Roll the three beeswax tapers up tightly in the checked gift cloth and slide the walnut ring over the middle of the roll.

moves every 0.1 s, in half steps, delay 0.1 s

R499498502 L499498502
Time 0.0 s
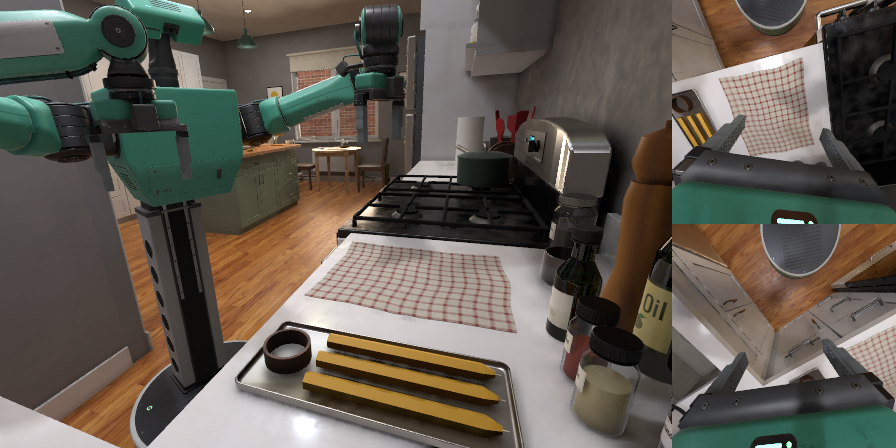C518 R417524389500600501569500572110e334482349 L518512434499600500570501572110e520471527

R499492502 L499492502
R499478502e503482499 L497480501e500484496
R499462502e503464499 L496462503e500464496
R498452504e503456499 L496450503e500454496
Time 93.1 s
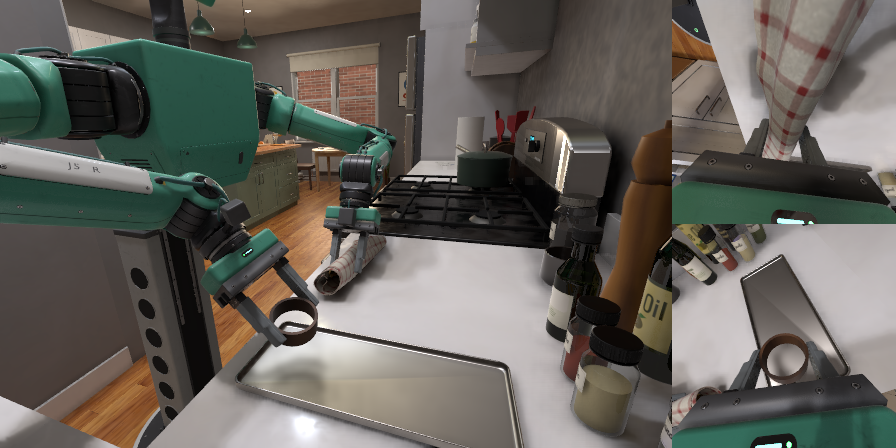C518 R480566350558578477439523425065e388492298 L497573406481585451593500463043e527521524

R510478525561546526500 L498480504489500504500
R509476527559546525500 L498482504489500504500
R508480529558544527500 L498482504489500504500
R503488538560544528500 L500488504494500504500
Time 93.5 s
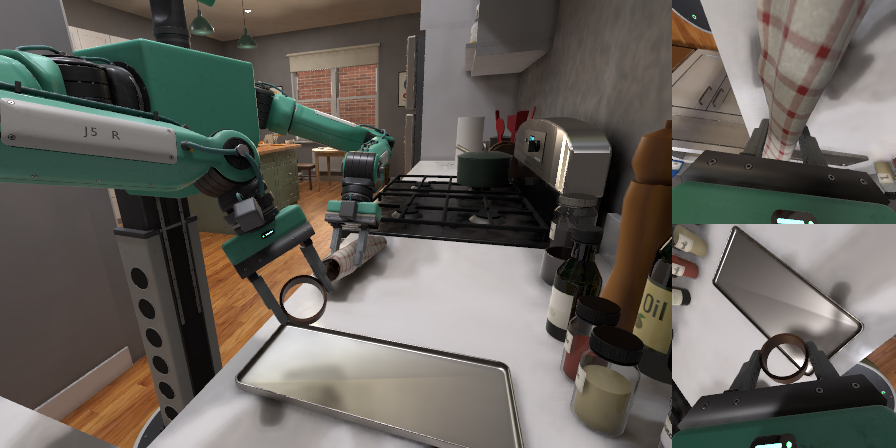C518 R482562354539592495416534458065e392489298 L497570407479581446593500463043e527522528

R499498547561544526500 L499494502
R497504550561546526500
R498506553559546525500e509508500
R500506554559544525500e506516501
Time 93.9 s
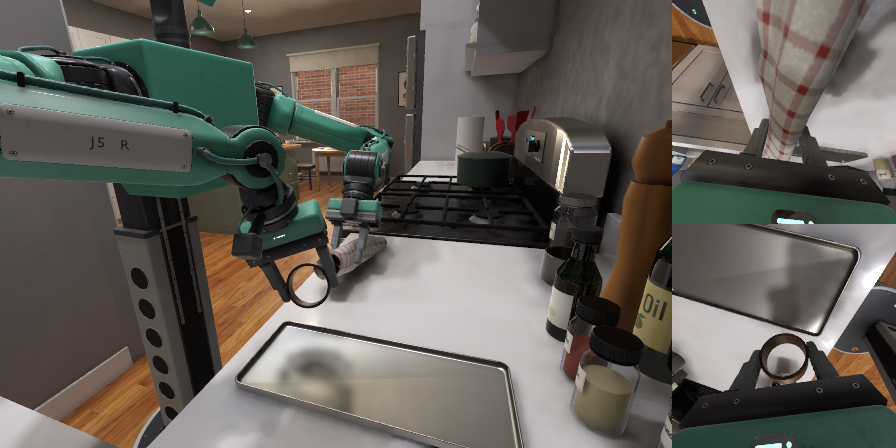C518 R483562363524594526403524503065e394490299 L497569407478580444593500463043e526522529

R502502555555542523500e505524503
R504502554540530518500e513522502
R508500551524518510500e527514505
R507500535513508506500e523508503
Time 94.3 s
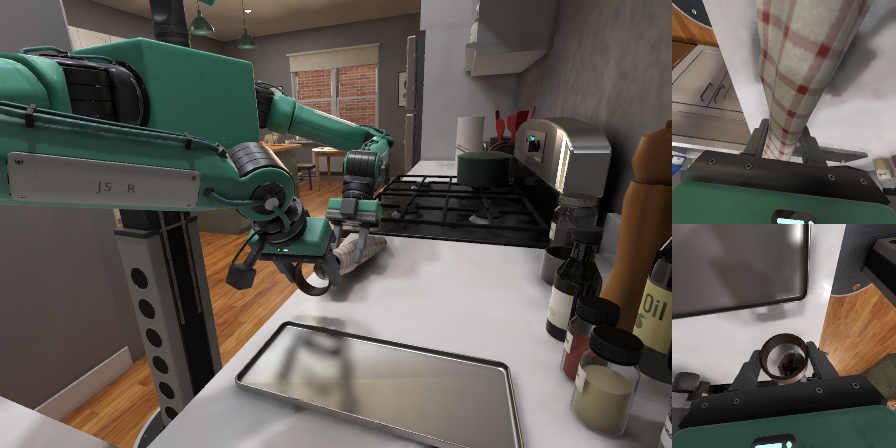C518 R484563375521584551406503534065e395493299 L497569407478580444593500463043e526522529

R503498517505504503500
hold
hold
hold
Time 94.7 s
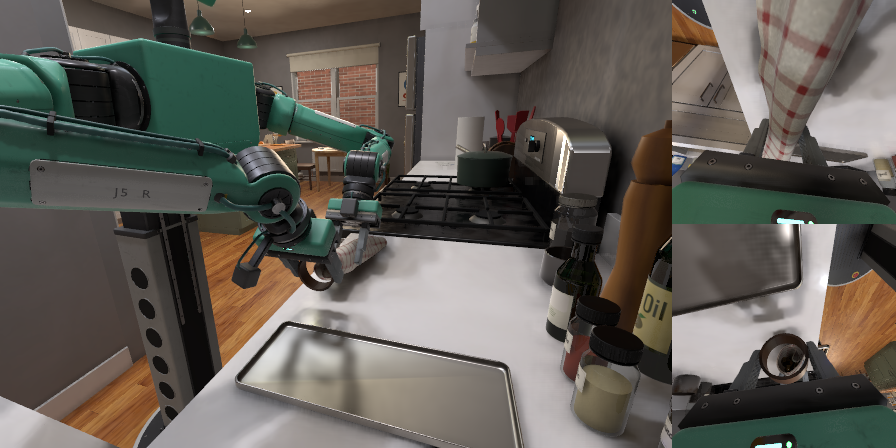C518 R485563378521582553407499537065e398494299 L497569407478580444593500463043e526522529

hold
R494508513498516499500
R486514520496534498500
R481516524497540496500
R481516524497540496500
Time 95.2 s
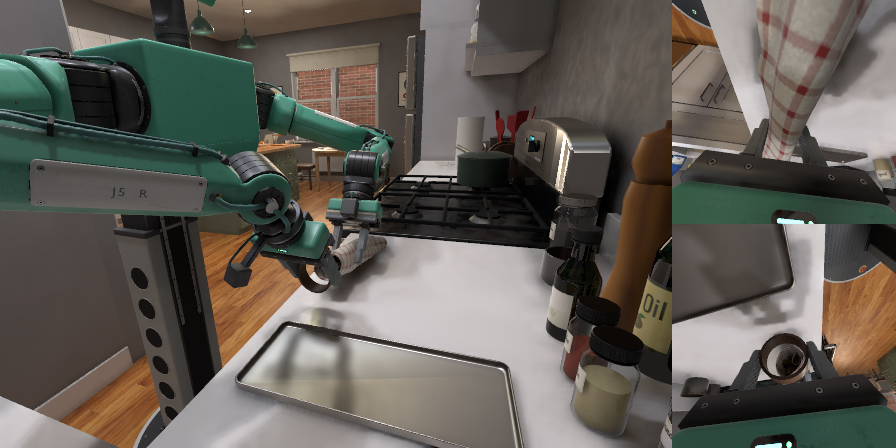C518 R483565379527583549412500548065e396494299 L497569407478580444593501463043e526522529

R484516523497540496500
R487514522499538497500
R493510523501528498500
R500506522502518496500
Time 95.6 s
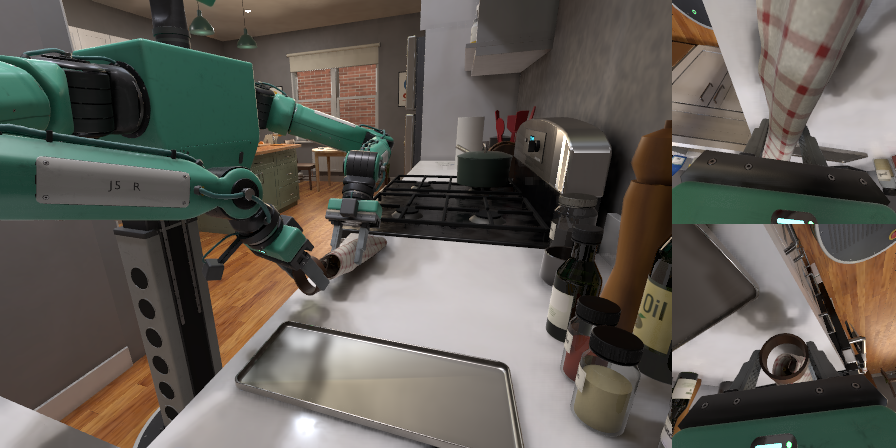C518 R480569384542583537430504571065e394498299 L497569407478580444593500463043e526522529

R504506524502512496500
R506506523502510496500
R509500518502508496500e522510505
R510496512503506499500
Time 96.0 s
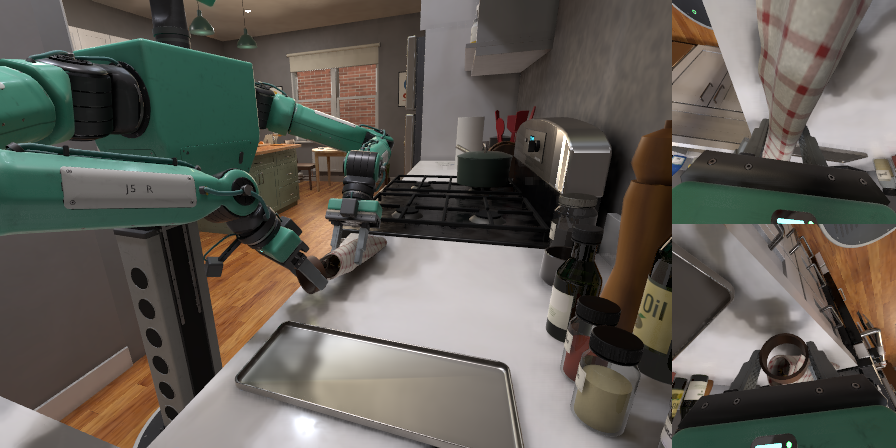C518 R481570388548581533438505578065e398503300 L497569407478580444593500463043e526522529

R511492505
R511490501
R511490496498500499500
R511490496
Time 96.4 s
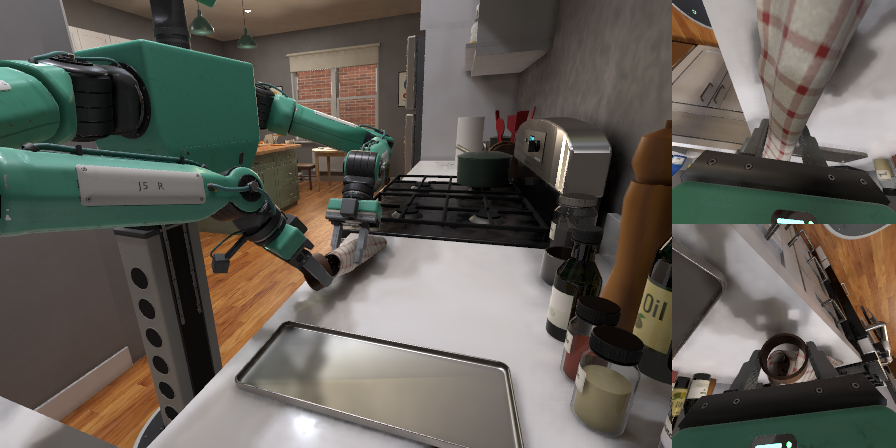C518 R483569389549580533440504580065e400503301 L497569407478580444593500463043e526522529

R513488497
R513488497
R507492499
hold
